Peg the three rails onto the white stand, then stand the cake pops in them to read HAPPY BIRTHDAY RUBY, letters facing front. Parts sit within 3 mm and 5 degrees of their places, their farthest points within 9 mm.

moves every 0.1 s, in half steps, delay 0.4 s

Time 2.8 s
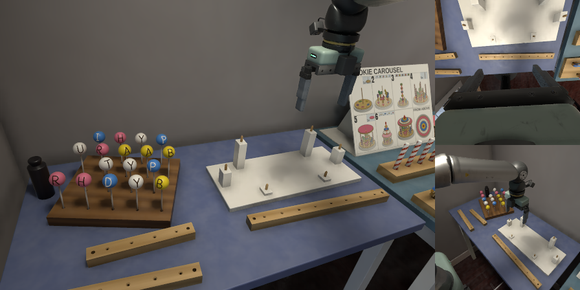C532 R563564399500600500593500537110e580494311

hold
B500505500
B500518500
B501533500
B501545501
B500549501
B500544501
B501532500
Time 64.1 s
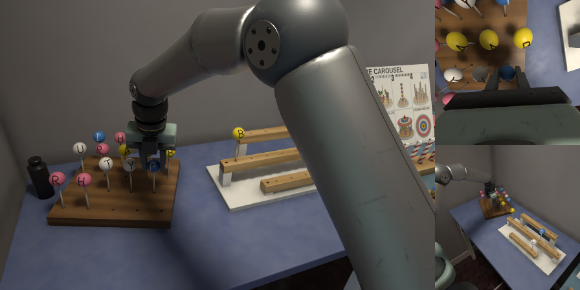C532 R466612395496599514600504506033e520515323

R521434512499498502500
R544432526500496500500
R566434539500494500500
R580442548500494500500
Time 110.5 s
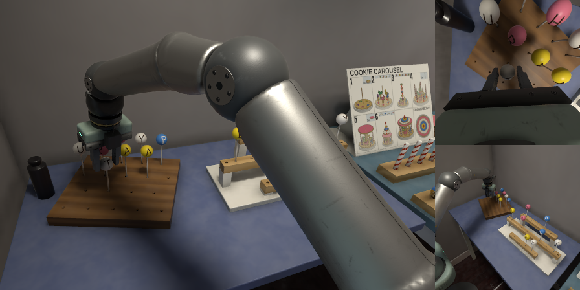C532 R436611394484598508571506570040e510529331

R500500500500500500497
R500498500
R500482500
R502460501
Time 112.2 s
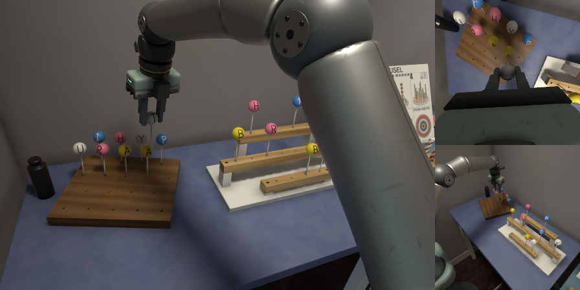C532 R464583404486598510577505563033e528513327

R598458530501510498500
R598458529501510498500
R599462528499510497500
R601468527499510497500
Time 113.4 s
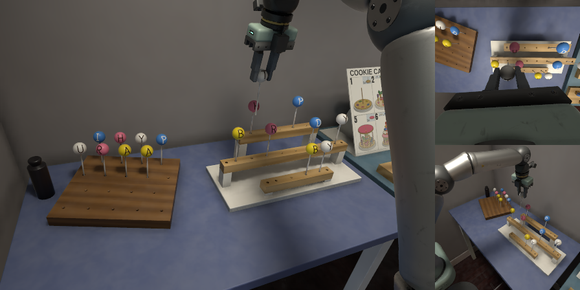C532 R533559424492599511590502544033e553507328

R523598501501506498500
R511582500
R504558500
R501530498
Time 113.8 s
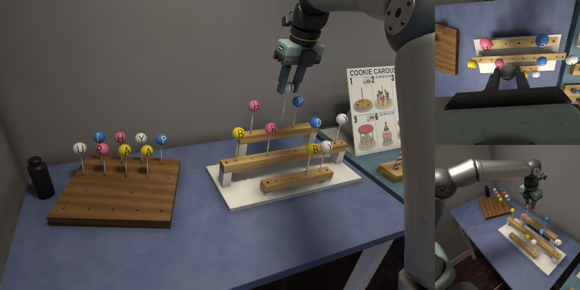C532 R551569427493599512592502539033e559508330

R501512498
hold
hold
R500506500500502500500
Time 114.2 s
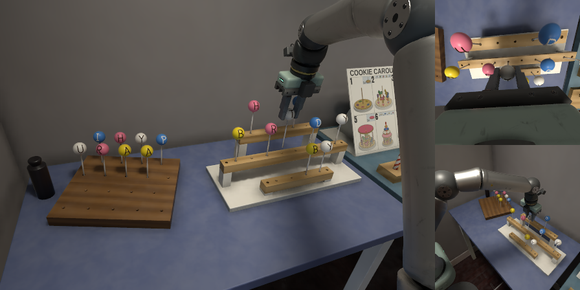C532 R554587427494599512593501536033e559509332

R500514500
R501518498
R501520498
R501522498
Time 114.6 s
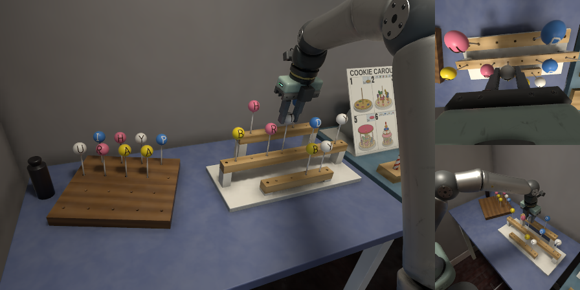C532 R555589427494599512593501536033e559509332

R500524500
R500516500
R500506500
hold
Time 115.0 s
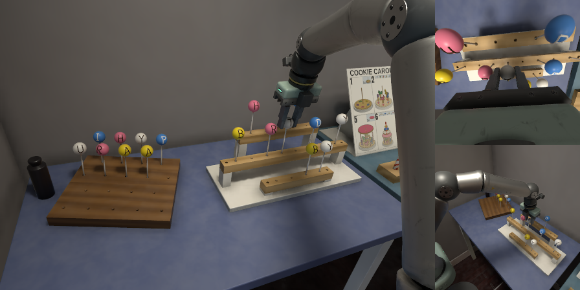C532 R555593427495599512594501535033e559510332

hold
R500502500500500500506
hold
hold
hold
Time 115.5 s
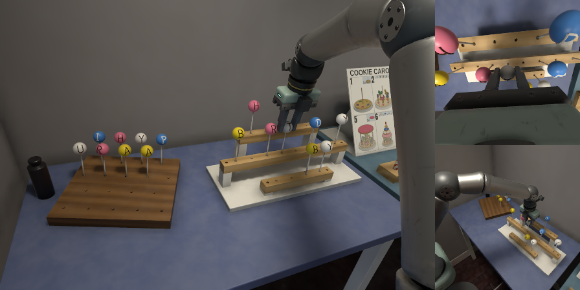C532 R555595427494599513594501535033e559510333

R500488500
R501464498
R498446495
R492438493
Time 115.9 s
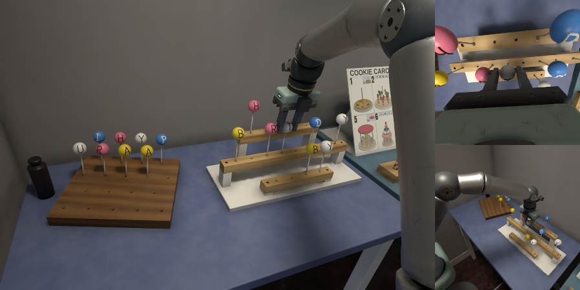C532 R555596427494599513594501535039e559510333

R471440491500498500500
R444448485
R419460481500496500500
R407474481499496502500
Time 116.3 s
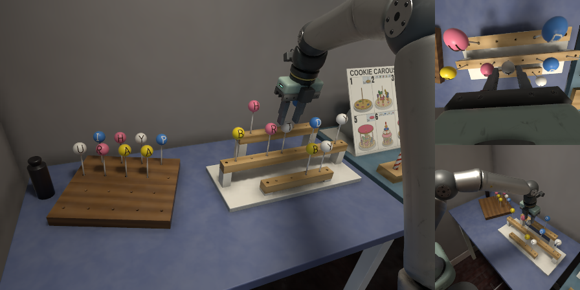C532 R554587426494599513594501535039e559509331

R400486481499496502500
R398494480499494502500
R398500480499494502500
R398506480499494502500
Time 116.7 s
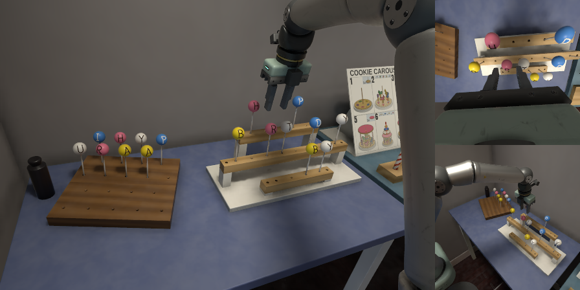C532 R541577423494599513593501538039e556506327

R398510482501494503507
R398514482501494503500
R400516482499494502500
R398518482499494502500
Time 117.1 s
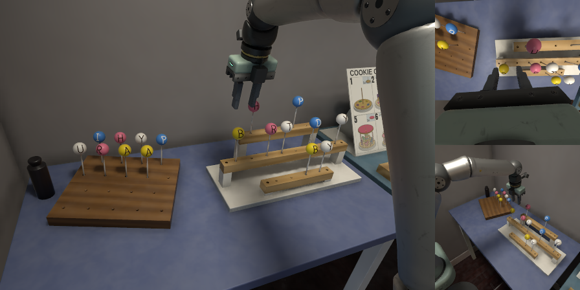C532 R518576418492599512591502541039e549506325

R400522482501494503500
R401526483501494503500
R403530486499494502500
R404538486499496502500
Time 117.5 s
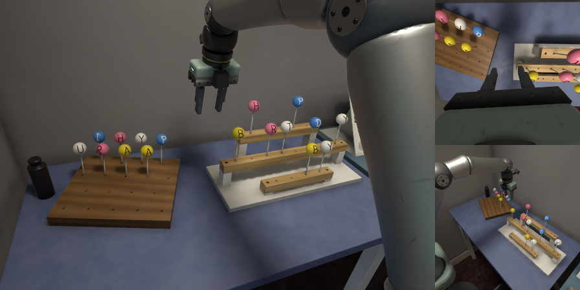C532 R496579414490599511589503545046e540508326

R414548490501496503500
R428556493
R449558498499498502500
R473552502
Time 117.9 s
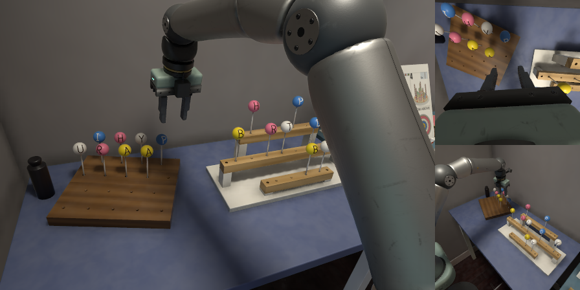C532 R474585411489599511587505549046e531514329

R490536503
R497516501
hold
hold
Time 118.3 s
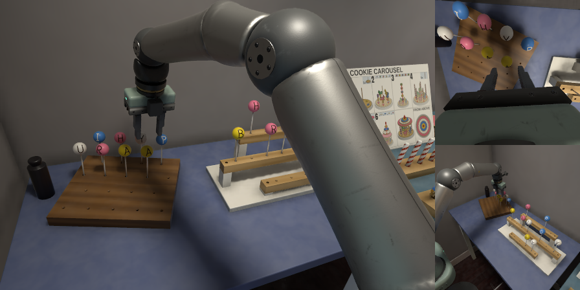C532 R460597409487599511586505551046e522521332

R497516501
R496534505
R495542507
R496536505500500500497
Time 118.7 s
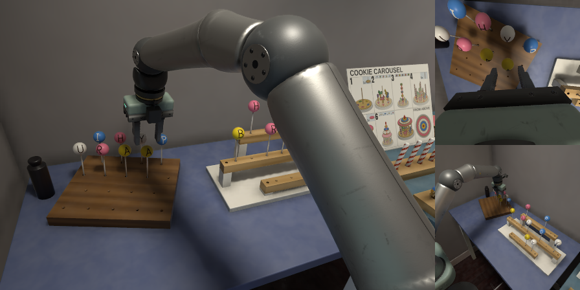C532 R459600410487599511586506551046e521523334

R495532502500500500496
R496526500
R499514502500500500497
hold
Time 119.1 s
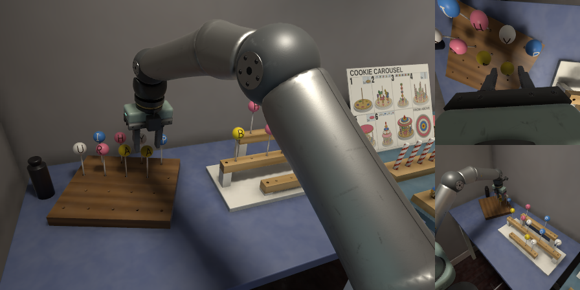C532 R458607411487599511586506551045e519526335

R500500500500500500497
hold
R500500500502500501497
R500500500
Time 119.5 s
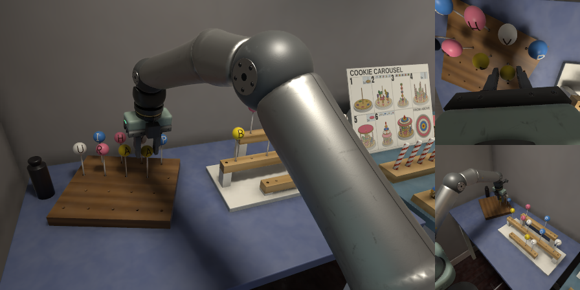C532 R458612411487599511586506551039e518528336

hold
R500498500498500499497
R500482500
R502460501500500500496
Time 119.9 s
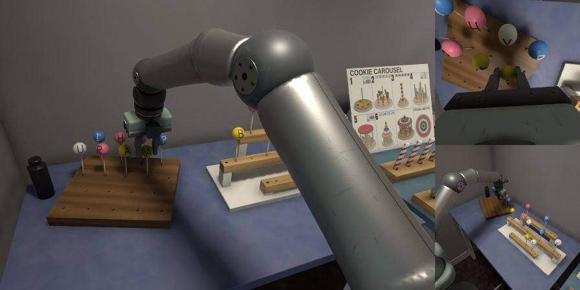C532 R458612411487599511586506551033e518528336

R507436503503500499509
R515420506
R536414507498502499500
R560416512
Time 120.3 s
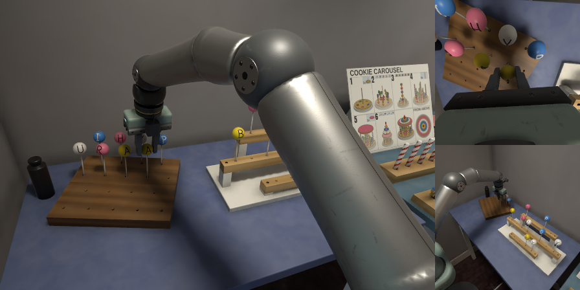C532 R458609411487599511586506551032e519527336

R582430517500502500500
R592444517501504498500
R599456517
R602464518498502499500
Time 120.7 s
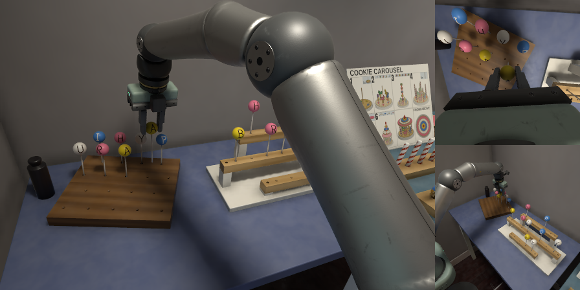C532 R463592413488599511586505550033e522522333

R603466521498504499500
R605466522501504498500
R603468523501504498500
R605468523
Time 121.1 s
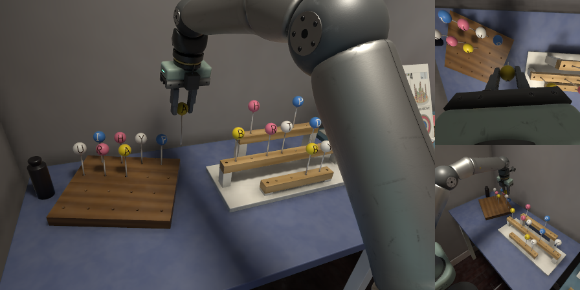C532 R484580416488599512587505548033e533514331

R604466525501504498500
R602466525501504498500
R601468526499504497500
R603470527499504497500
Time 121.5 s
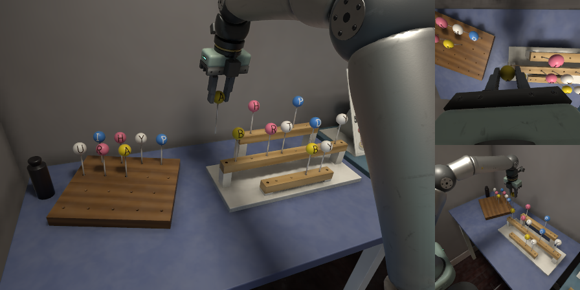C532 R507572421489599512589504546033e543510329

R605470528500504500500
R603472527500504500500
R605476528501504498500
R605482528501504498500
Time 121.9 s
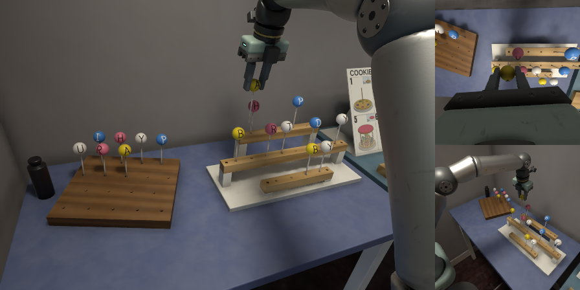C532 R530565427491599512590503543033e551509331

R608486527501504498500
R607496529501504498500
R601510527500504500500
R596526522500504500500
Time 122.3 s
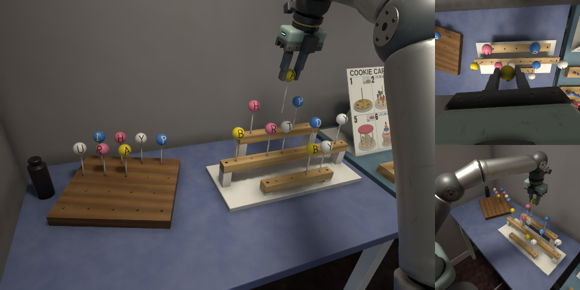C532 R553559433492599512591503540033e559512335

R581552519
R562578511501502498500
R540594507501502498500
R523600502501502498500
